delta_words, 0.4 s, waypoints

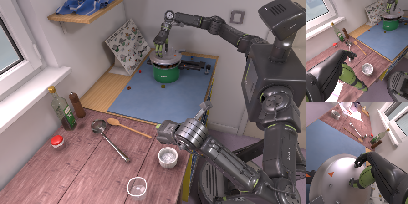R 16 664 1203, -1 100 -1, -58 -1 -81, 56, tips 15 9 125, 25 80 125, 5 78 125, -10 43 56, -22 42 51. L 40 595 464, 21 94 26, 77 1 -64, 96, tips 15 12 123, 23 -106 124, 6 -106 125, -10 -40 66, -21 -39 60. Base. Camera 877, -5 67 74, 100 7 0

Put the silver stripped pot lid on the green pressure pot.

R right 5 down 12 away 5 ccw 4 tipright 1 close 15t502530495i497482497m501487497r500499500l501500500 L right 0 tipaway 0t500500500i499500500m500500500r500500500l500500500 B500500500
